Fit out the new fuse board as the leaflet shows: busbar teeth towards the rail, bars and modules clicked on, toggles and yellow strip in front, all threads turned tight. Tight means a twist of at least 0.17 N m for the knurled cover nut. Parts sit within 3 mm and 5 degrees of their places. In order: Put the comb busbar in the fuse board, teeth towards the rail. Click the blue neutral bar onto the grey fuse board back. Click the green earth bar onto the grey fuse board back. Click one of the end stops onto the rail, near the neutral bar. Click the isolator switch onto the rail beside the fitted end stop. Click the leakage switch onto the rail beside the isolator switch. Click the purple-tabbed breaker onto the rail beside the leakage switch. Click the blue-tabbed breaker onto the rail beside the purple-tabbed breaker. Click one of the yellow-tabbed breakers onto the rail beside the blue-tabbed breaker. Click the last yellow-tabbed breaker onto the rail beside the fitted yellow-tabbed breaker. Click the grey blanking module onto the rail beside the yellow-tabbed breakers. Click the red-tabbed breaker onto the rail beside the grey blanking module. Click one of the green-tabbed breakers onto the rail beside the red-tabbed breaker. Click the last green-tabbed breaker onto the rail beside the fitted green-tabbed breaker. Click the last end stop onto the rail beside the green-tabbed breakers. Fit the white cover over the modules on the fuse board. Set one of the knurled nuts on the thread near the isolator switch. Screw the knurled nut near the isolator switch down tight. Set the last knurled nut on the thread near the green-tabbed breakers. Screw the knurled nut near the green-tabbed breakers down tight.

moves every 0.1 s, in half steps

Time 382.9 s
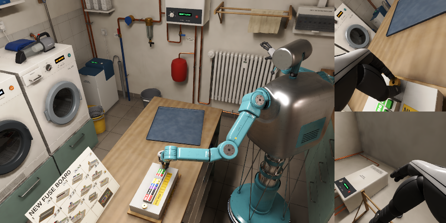C536 R676681685470522593461409509096t515488623i521606624m504606625e770712625 L493770494500600501550501414008t515470624i515438625m507455563e573722473

Lt502481493i504521492m500500499
Lt501487496i502515495
Lt501490497i501511496
Lt501496499i500504499m500500501
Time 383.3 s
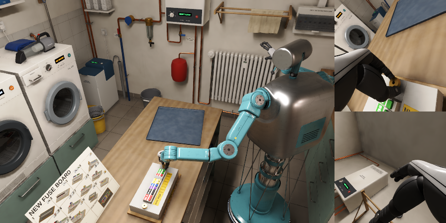C536 R676681685470522593461409509096t515488623i521606624m504606625e770712625 L493770494500600501550501413010t514471624i516437626m507455562e573722473

Lt501500500i501500500m500500501
Lt501501500i500499500
Lt501501500i500499500
Lt501502500i500498500
Lt500505500i500494500m500500502
Lt500507500i500492499m500501505
Lt500505500m500502507
